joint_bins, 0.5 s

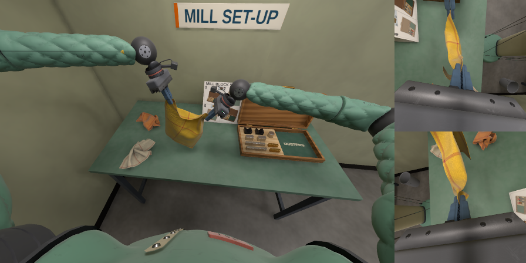R joints 78 47 -85 118 95 -55 -24, 665 -22 1125, -1 62 -79, 100 1 0, 2. L joints 110 53 -107 121 -67 68 137, 646 153 1237, -7 -34 -94, -97 25 -1, 2. Torso joints 829. Base. Head 3 47. Camera 144 5 1587, 67 4 -74, 5 -100 0

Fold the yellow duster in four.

150 126 122 135 123 88 148 0 116 139 130 128 135 113 119 1 128 128 128 128 128 128
